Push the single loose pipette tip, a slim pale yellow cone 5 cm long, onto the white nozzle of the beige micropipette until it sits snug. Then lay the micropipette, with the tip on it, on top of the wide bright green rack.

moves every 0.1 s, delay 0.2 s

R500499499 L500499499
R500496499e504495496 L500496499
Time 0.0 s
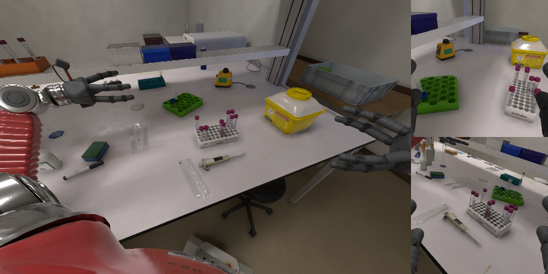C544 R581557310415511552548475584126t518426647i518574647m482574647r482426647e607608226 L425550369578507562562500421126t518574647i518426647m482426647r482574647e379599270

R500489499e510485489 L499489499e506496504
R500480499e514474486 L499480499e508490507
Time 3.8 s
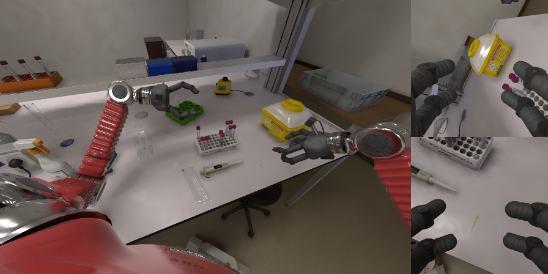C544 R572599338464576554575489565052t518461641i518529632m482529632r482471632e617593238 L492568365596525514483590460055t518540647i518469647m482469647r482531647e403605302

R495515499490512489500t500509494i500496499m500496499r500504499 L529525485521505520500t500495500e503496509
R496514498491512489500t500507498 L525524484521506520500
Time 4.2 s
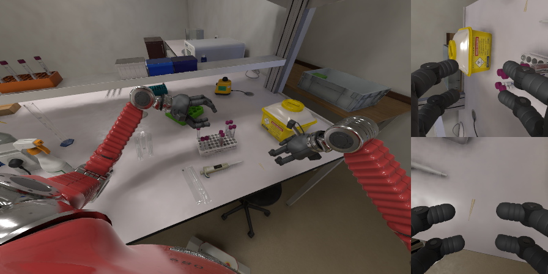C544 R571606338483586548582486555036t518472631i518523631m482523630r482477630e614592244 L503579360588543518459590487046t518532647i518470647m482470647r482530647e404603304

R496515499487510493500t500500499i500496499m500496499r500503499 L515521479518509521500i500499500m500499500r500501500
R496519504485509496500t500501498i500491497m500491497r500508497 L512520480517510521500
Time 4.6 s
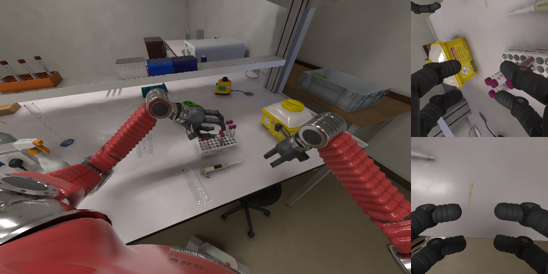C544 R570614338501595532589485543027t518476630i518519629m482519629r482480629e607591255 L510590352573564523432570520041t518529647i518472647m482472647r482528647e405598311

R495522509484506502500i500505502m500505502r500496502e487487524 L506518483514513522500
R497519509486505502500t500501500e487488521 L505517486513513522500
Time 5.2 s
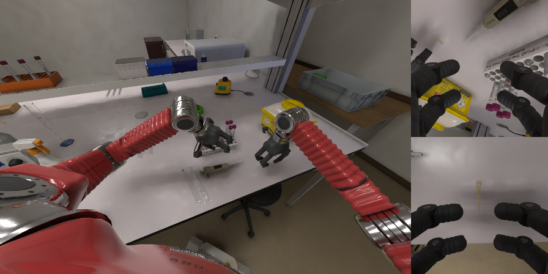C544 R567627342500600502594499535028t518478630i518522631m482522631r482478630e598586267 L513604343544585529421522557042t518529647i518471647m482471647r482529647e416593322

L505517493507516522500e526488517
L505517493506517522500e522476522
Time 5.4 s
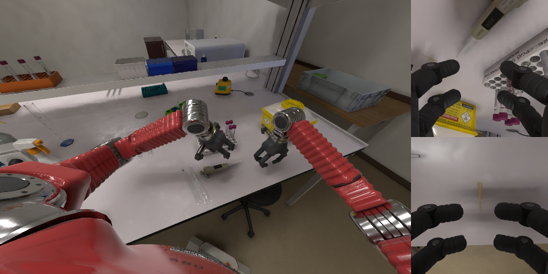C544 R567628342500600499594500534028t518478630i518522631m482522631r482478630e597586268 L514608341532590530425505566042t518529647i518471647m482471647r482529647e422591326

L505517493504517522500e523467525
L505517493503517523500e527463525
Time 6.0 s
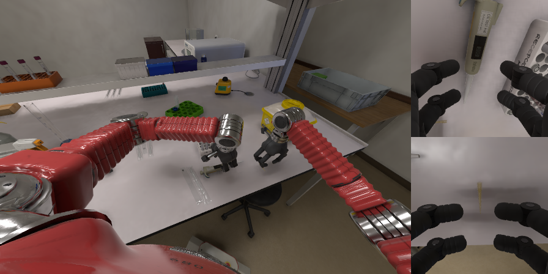C544 R567628343500600500594500534028t518478630i518522631m482522631r482478630e597586268 L516619338499595531461471587042t518529647i518471647m482471647r482529647e438572339

L501504498499505507500e512489504
hold
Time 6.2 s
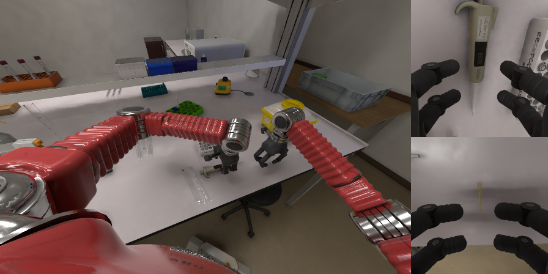C544 R567628342500600500594500534028t518478630i518522631m482522631r482478630e597586268 L517621337493595531469468589042t518529647i518471647m482471647r482529647e441570340

hold
hold
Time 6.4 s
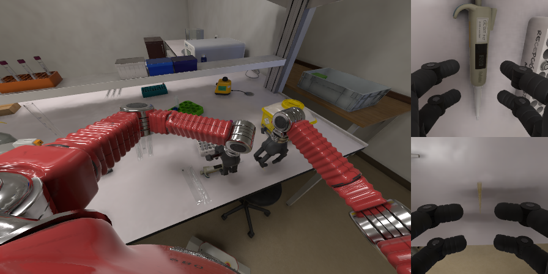C544 R567628342500600500594500534028t518478630i518522631m482522631r482478630e597586268 L517622337490595531473468591042t518529647i518471647m482471647r482529647e444567341

hold
hold
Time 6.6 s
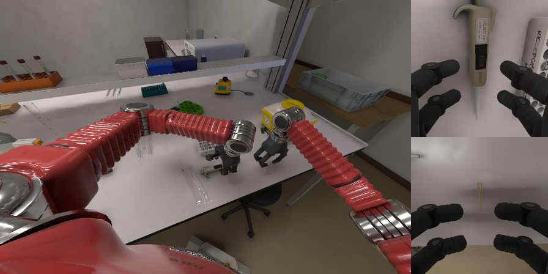C544 R567628343500600500594500534028t518478630i518522631m482522631r482478630e597586268 L517622337490595531473468591042t518529647i518471647m482471647r482529647e444567341

R500497499 L500498498
hold
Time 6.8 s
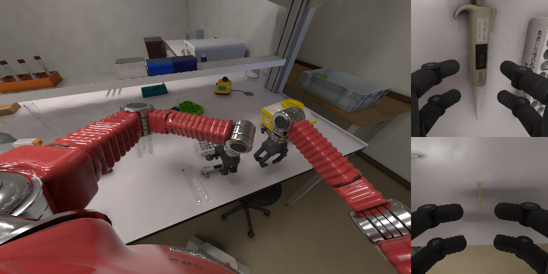C544 R567628343500600500594500534028t518478630i518522631m482522631r482478630e597586268 L517622337490595531473468591042t518529647i518471647m482471647r482529647e444567341

L500498498
hold
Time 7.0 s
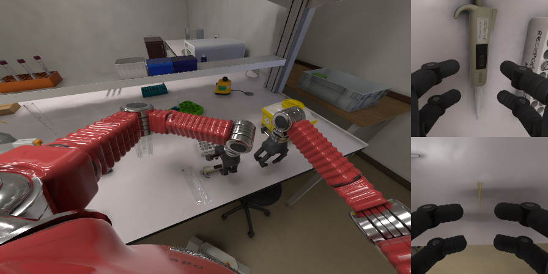C544 R567627342500600500594500534028t518478630i518522631m482522631r482478630e597586268 L517622337490595531473468591042t518529647i518471647m482471647r482529647e444567341

R499499499
R499501499t500503500i500498500m500498500r500502500 L499500500t500498500i500502500m500502500r500498500
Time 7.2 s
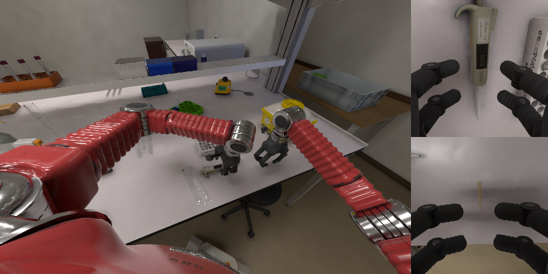C544 R567627342500600500594500534028t518478630i518522631m482522631r482478630e597586268 L517622337490595531473468591042t518529647i518471647m482471647r482529647e444567341

R500510498t500502500 L499509503t500496499i500504499m500504499r500496499
R501520498t500506498i500492497m500492497r500508497 L498519506t500490498i500514497m500514497r500486497
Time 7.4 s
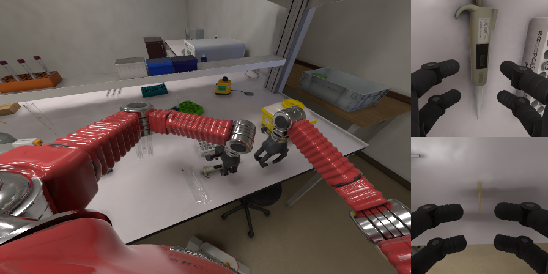C544 R567628342500600500594500534027t518479630i518522631m482522631r482479631e597586268 L517622337490595531473468591041t518528647i518471647m482471647r482529647e444567341

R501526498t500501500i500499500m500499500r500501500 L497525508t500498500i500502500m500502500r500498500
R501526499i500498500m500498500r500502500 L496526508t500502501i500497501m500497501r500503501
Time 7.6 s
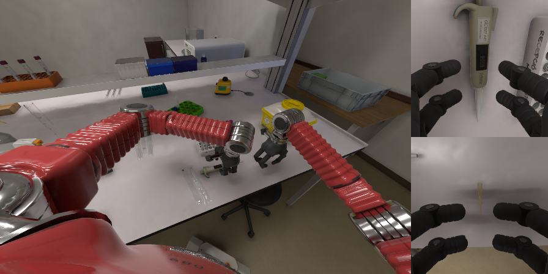C544 R567630342500600500594500534024t518480630i518520630m482520630r482480630e597586268 L517624338490595531472468591036t518526646i518474646m482474646r482526646e443568341

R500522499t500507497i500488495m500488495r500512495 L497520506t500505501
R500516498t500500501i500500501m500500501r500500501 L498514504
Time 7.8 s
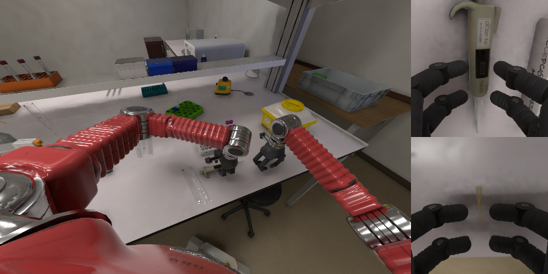C544 R568638342500600500594500534020t518482630i518518630m482518630r482482630e596590266 L516632340490595531472468591031t518524646i518477646m482477646r482523646e442571340

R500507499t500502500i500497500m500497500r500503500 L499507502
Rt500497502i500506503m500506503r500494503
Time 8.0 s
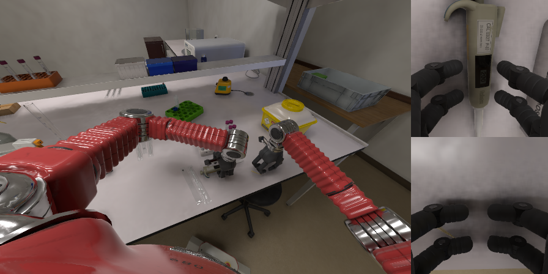C544 R568642342500600500594500534010t518486629i518511628m482511628r482489628e595591265 L516635341490595531472468591037t518526647i518474646m482474646r482526646e441572339

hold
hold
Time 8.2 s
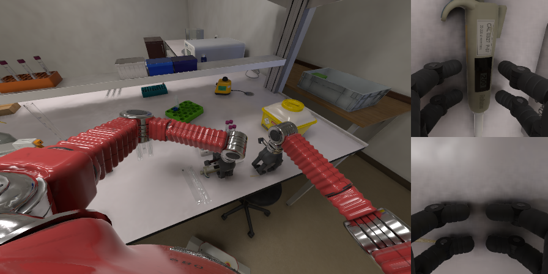C544 R568642342500600500594500534014t518484630i518514629m482514629r482487629e595591265 L515636341490595531473468591037t518527647i518474646m482474646r482526647e441572339

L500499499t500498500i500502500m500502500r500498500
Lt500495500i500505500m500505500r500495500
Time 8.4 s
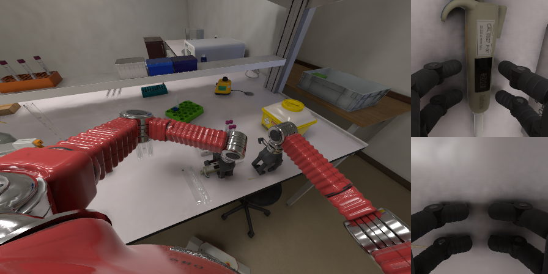C544 R568642342500600500594500534017t518483630i518516630m482516630r482484630e595591265 L515636341490595531473468591037t518527647i518474647m482474647r482526647e441572339

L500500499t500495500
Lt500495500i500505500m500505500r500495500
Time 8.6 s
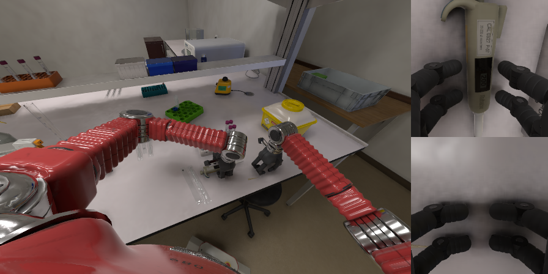C544 R568642342500600500594500534018t518483630i518517630m482517630r482483630e595591265 L515636341490595531472468591035t518525647i518474646m482474646r482526646e441573339

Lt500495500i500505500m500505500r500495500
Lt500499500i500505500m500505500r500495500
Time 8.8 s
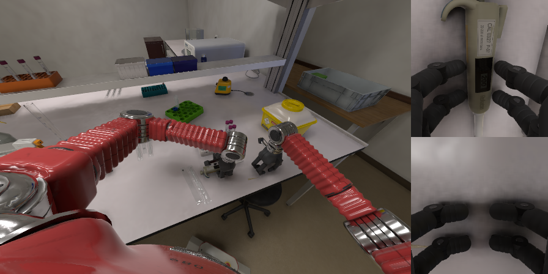C544 R568642342500600500594500534018t518483630i518517630m482517630r482483630e595591265 L515636341490595531472468591028t518522647i518478646m482478646r482522646e441573339

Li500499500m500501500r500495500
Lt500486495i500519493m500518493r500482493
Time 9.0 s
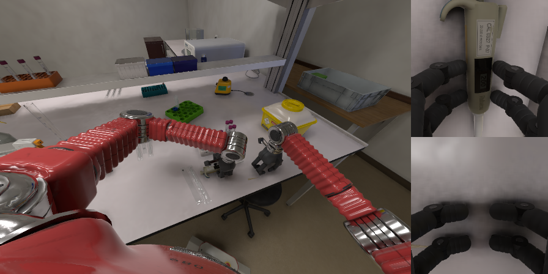C544 R568642342500600500594500534018t518483630i518517630m482517630r482483630e595591265 L515636341490595531473468591025t518520647i518480647m482480647r482520647e441573339

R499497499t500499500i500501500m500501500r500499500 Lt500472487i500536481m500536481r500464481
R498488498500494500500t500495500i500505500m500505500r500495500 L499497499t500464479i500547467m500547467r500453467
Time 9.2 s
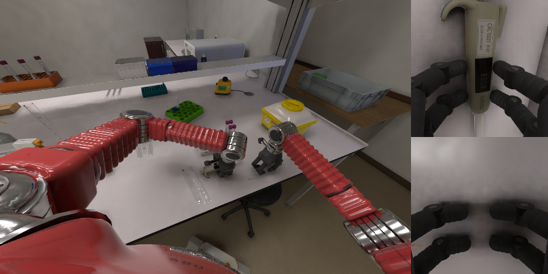C544 R568642342500600500594500534018t518483630i518517630m482517630r482483630e595591265 L515636341490595531472468591023t518519647i518480646m482481647r482519647e441573339

R496478496500487500500 L499494499i500546468m500546468
R494475494500481500500 L500490500m500545469
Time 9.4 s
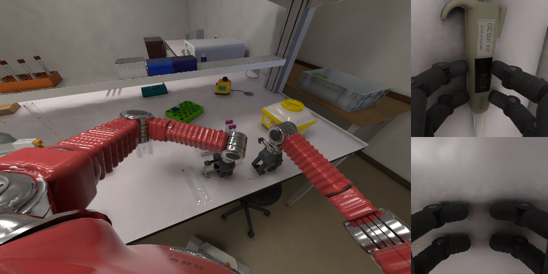C544 R567642342500600500594500535019t518482630i518518630m482518630r482483630e595591265 L515636341490595531473468591020t518518646i518482646m482482646r482517646e441573339

R492478492500477500500e509489501 L500486500t500467480i500545469
R491484491500476500500e509491500 L498482500501504501500
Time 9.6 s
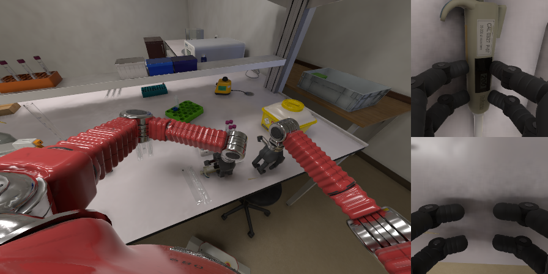C544 R566636341500600500587500549027t518478630i518522630m482522630r482479630e597589266 L515635341490595531473468591019t518517646i518482646m482483646r482517646e441572339

R490488490500476500500 L495479500501509502500
R490491490500476500500 L489479501502513502500
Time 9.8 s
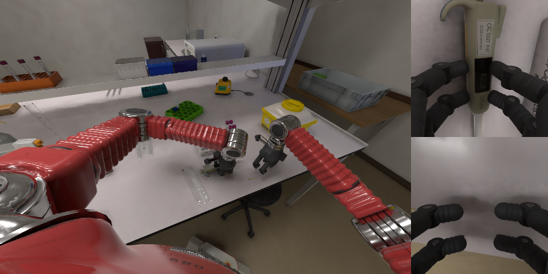C544 R564632339500600500577499564028t518478630i518522630m482522630r482478630e599587266 L515632342491594531475467591019t518517646i518482646m482483646r482517646e441570340

R490492490500476500500 L483479504505516501500
R490494490500476500500 L477481505507517500500
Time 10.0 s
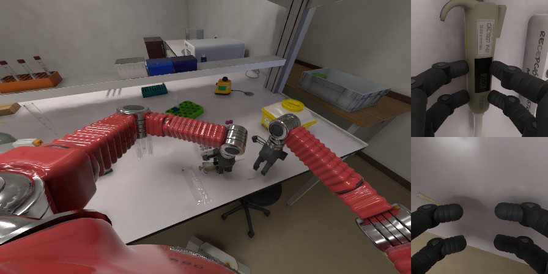C544 R562631337500600500564499577028t518478630i518522630m482522630r482478630e600586266 L513627342492594533483466593019t518517646i518482646m482483646r482517646e438567341

R490495491500476500500 L474484505508516500500
R491495492499476500500 L472487506509515500500
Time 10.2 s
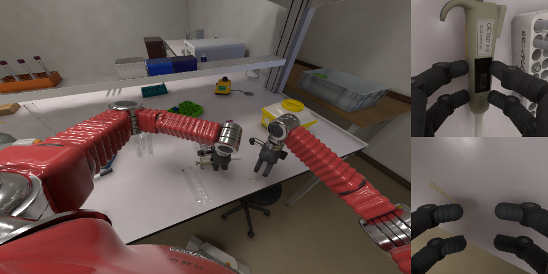C544 R560630335500600501550499587028t518478630i518522630m482522630r482478630e601586265 L509623343497592539495461592019t518517646i518482646m482483646r482517646e432564341

R492496492499476500500 L474489506509513499500
R493496492500476500500 L478491505508510499500
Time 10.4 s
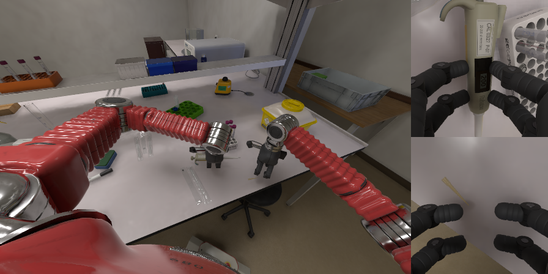C544 R558629333500600500534500594028t518478630i518522630m482522630r482478630e602585265 L503621345502590545505455589019t518517646i518482646m482483646r482517646e424561341

R493496493500477501500 L483493503506507499500
R494496494500478501500 L490495502504504499500
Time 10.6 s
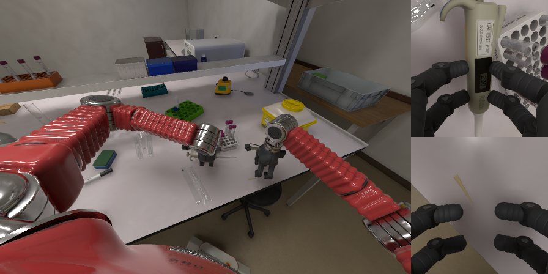C544 R557628332501600500516500599028t518478630i518522630m482522630r482478630e603584265 L499619346506587550512450586019t518517646i518482646m482483646r482517646e417559339

R495497495500480500500
R496497496500483500500
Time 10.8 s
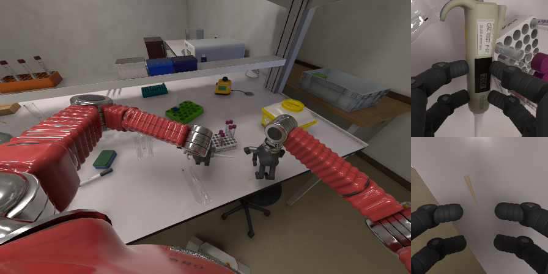C544 R556628331500600500500500600028t518478630i518522630m482522630r482478630e603583265 L496618347509585552514447584019t518517646i518482646m482483646r482517646e412559338

R498498497500487500500
R499499498500493500500
